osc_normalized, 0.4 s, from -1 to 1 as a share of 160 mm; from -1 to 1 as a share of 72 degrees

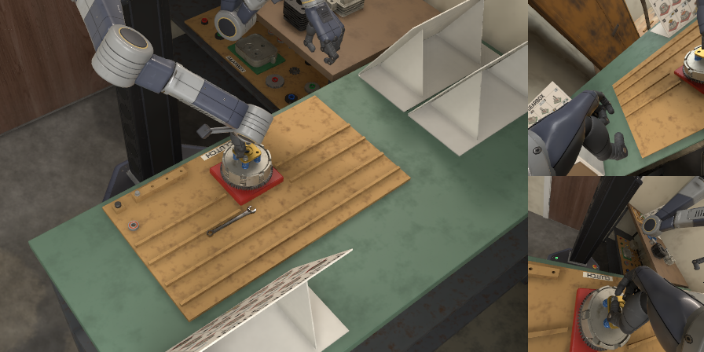R 425 -46 109, -3 2 -100, -88 47 3, 2, tips 18 35 106, 19 60 108, 6 44 74, -10 41 66, -22 39 60. L 363 259 202, 0 0 -100, -100 -1 0, 24, tips 16 -20 106, 16 -74 108, 6 -44 74, -10 -40 66, -22 -39 59. Base. Camera 1306 -699 1303, -49 42 -76, 61 79 3

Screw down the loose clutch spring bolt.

[0.004, 0.002, -0.002, -0.001, 0.001, -0.070, 0.96, -0.001, -0.020, -0.002, -0.002, -0.034, 0.001, 0.000, 0.000, 0.000, 0.000, 0.000, 0.000, 0.000, 0.000, 0.000, 0.000, 0.000, 0.000, 0.000, 0.000, 0.000, 0.49, 0.000, 0.000, 0.000, 0.000, 0.000, 0.000, 0.000, 0.000, 0.000, 0.000, 0.000, 0.000, 0.000, 0.000, 0.000, 0.000, 0.000, 0.000]
